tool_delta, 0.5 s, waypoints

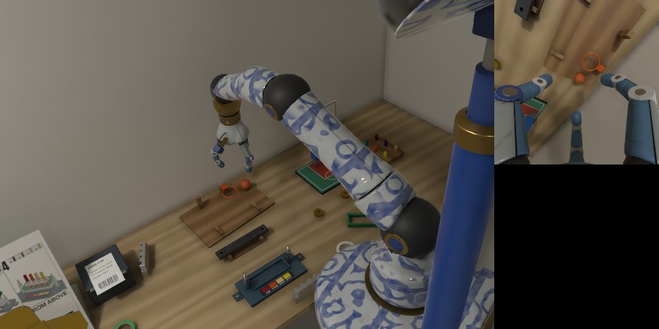R -152 846 1050, -2 100 2, -60 -3 80, 83, tips 0 -50 147, 43 25 147, -43 25 147. Base. Camera 1002, -9 63 77, 99 15 0

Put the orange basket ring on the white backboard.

R540522584498500498501t500499500i500501500m500500500
